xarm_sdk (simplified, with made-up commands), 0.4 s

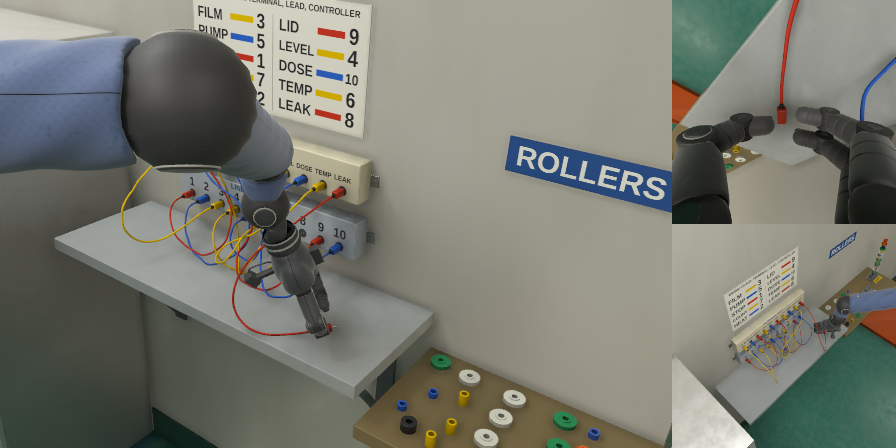R 874 -416 30, 37 -13 -92, 57 81 11, 22, tips 0 -23 158, 15 22 160, -15 22 160. Base. Camera 162 -1105 697, 66 61 -43, 70 -72 5
arm.set_servo_cartesian([873.9, -416.0, 29.5, 173.0, 22.2, 142.2])
arm.set_gripper_position(124)
arm.move_thumb(0.0, -22.8, 158.2)
arm.move_index(15.2, 22.0, 160.1)
arm.move_middle(-15.2, 22.1, 159.9)
base.move(0.0, 0.0, 0.0)

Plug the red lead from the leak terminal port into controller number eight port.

arm.set_servo_cartesian([874.9, -417.1, 19.1, 172.9, 22.1, 143.7])
arm.set_gripper_position(90)
arm.move_thumb(0.0, -20.7, 157.2)
arm.move_index(15.2, 19.5, 159.1)
arm.move_middle(-15.2, 19.6, 158.9)
